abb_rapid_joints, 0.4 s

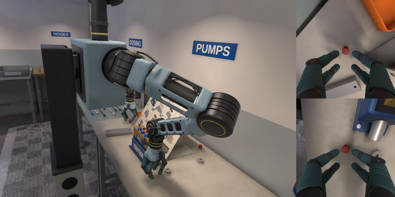R joints 68 52 -128 130 -142 62 -93, 223 -179 844, -1 0 -100, 98 17 0, 28, tips 19 -22 131, 19 22 131, -19 22 131, -19 -22 131. L joints 59 76 -102 108 -114 54 1, 345 360 845, -1 0 -100, 77 -64 -1, 28, tips 19 22 131, 19 -22 131, -19 -22 131, -19 22 131. Torso joints 805. Base. Camera -144 -723 1410, 48 82 -32, 87 -49 5
T_ROB_R: MoveAbsJ [67.7,52.3,-127.8,130.5,-141.6,62.5,-93.3], vmax, fine, tool0;
T_ROB_R: g_MoveTo 27.6;
T_ROB_R: Set_thumb [18.9,-22.1,131.1];
T_ROB_R: Set_index [18.6,21.7,131.1];
T_ROB_R: Set_middle [-18.6,21.8,130.9];
T_ROB_R: Set_ring [-18.6,-22.1,131.1];
T_ROB_L: MoveAbsJ [59.0,75.5,-102.2,107.6,-113.8,53.5,0.9], vmax, fine, tool0;
T_ROB_L: g_MoveTo 27.8;
T_ROB_L: Set_thumb [19.0,21.9,130.9];
T_ROB_L: Set_index [18.6,-22.2,131.3];
T_ROB_L: Set_middle [-18.6,-21.9,130.9];
T_ROB_L: Set_ring [-18.6,21.7,130.9];
Set_torso [805.1];
Set_base [0.0,0.0,0.0];

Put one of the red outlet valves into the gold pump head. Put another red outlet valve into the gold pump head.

T_ROB_R: MoveAbsJ [65.8,50.8,-127.9,127.6,-143.1,60.8,-92.9], vmax, fine, tool0;
T_ROB_R: g_MoveTo 17.4;
T_ROB_R: Set_thumb [18.9,-17.1,131.1];
T_ROB_R: Set_index [18.6,16.7,131.1];
T_ROB_R: Set_middle [-18.6,17.8,130.9];
T_ROB_R: Set_ring [-18.6,-17.1,131.1];
T_ROB_L: MoveAbsJ [57.4,73.7,-102.6,105.1,-114.8,51.4,1.3], vmax, fine, tool0;
T_ROB_L: g_MoveTo 16.9;
T_ROB_L: Set_thumb [19.0,16.9,130.9];
T_ROB_L: Set_index [18.6,-16.2,131.3];
T_ROB_L: Set_middle [-18.6,-16.9,130.9];
T_ROB_L: Set_ring [-18.6,16.7,130.9];
Set_base [0.0,0.1,0.0];
